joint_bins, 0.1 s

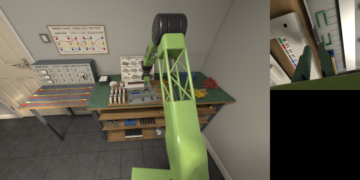R joints -10 41 97 0 41 91, 878 138 73, 0 -1 -100, -99 -15 0, 19. Torso joints 581. Base. Head 3 38. Camera 26 200 694, 78 4 -62, 6 -100 0

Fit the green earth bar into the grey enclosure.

133 128 125 128 131 123 47 128 128 128 128 128 128
